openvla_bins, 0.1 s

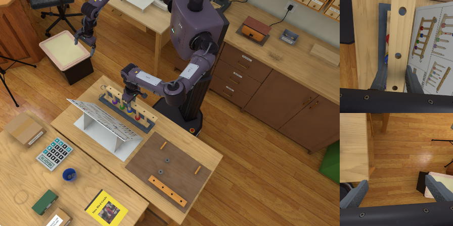R -547 -411 1542, -41 51 76, -80 -59 -3, 110. L -230 -59 1448, -13 53 84, -56 66 -50, 31. Base. Camera 2326, 9 -47 -88

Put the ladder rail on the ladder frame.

128 128 128 128 128 128 255 120 121 131 131 130 127 0 128 128 128
